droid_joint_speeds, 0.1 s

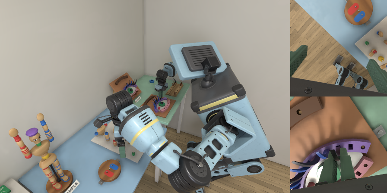R joints -31 119 64 120 97 -80 95, 457 -298 803, 0 -1 -100, -63 -78 0, 8. L joints 150 64 -86 91 -79 114 -130, 501 427 997, 1 0 -100, 34 -94 0, 110. Torso joints 264. Base. Camera 299 818 1492, 22 -82 -53, -97 -26 -1

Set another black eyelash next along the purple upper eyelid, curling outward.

[-0.05, 0.00, -0.04, 0.01, -0.06, 0.06, 0.01, 1.00, 0.00, 0.00, 0.00, 0.00, 0.00, 0.00, 0.00, 0.00, 0.000, 0.000, 0.000, 0.00]
